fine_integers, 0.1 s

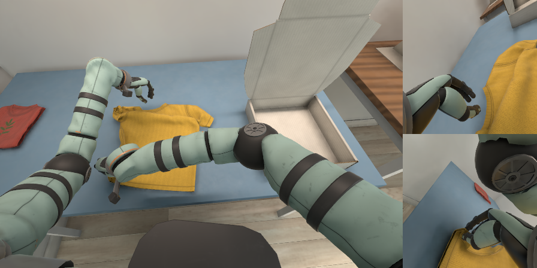R 305 313 36, 4 13 -99, 31 94 13, 0, tips 15 38 102, 19 51 106, 1 48 105. L 605 267 76, -4 -8 -100, -89 46 0, 16, tips 13 -26 104, 18 -54 105, 3 -56 105. Base. Head 5 50. Camera 125 9 572, 55 5 -83, 9 -100 -1
30486,31275,3577,4921,30792,2100,0,1457,3804,10224,1861,5093,10562,66,4788,10464,60491,26713,7564,15987,-26159,746,1626,1279,-2613,10358,1756,-5436,10506,323,-5563,10506,0,0,0,872,8724

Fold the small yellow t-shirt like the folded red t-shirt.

30494,31288,3584,4923,30793,2098,0,1795,6881,8193,1573,2400,9138,362,3622,9857,61083,23971,5698,14992,-27259,322,2094,1237,-2225,10418,1755,-5567,10542,323,-5603,10575,-3,8,-1,898,8717
